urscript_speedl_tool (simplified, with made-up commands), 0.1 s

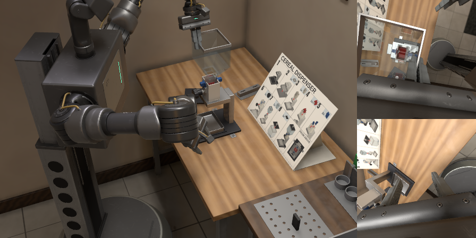R 30 1155 1260, 31 87 39, -42 49 -76, 67. L 27 922 1545, 12 94 -32, -94 0 -34, 3. Base. Camera 1342, -3 64 77, 100 5 0

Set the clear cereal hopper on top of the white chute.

right: speedl(in_tool([0.000, 0.000, 0.000, 0.00, 0.00, 0.00]), a=5)
right: rq_move(99)
left: speedl(in_tool([-0.009, 0.001, 0.047, 0.02, -0.01, 0.11]), a=5)
left: rq_move(247)
set_base([0.000, 0.000, 0.00])
